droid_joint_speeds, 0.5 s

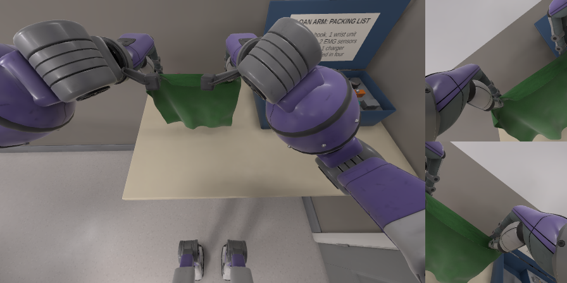R joints 68 21 -43 134 5 -104 46, 498 -46 1025, 37 4 -93, 92 7 38, 0, tips 18 41 125, 23 55 127, 4 48 125, -13 47 122. L joints 82 53 -56 139 25 -87 66, 497 137 1025, 37 -3 -93, -93 6 -37, 0, tips 17 -39 125, 21 -54 127, 4 -52 126, -12 -47 122. Torso joints 421. Base. Head 0 60. Camera 156 0 1285, 50 0 -87, 0 -100 0

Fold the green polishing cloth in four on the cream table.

[0.00, 0.00, 0.00, 0.00, 0.00, 0.00, 0.00, 1.00, 0.000, 0.000, 0.000, 0.000, 0.000, 0.000, 0.000, 0.000, 0.000, 0.000, 0.000, 0.000, 0.00, 0.00, 0.00, 0.00, 0.00, 0.00, 0.00, 1.00, 0.000, 0.000, 0.000, 0.000, 0.000, 0.000, 0.000, 0.000, 0.000, 0.000, 0.000, 0.000, 0.000, 0.000, 0.000, 0.000, 0.00, 0.00]
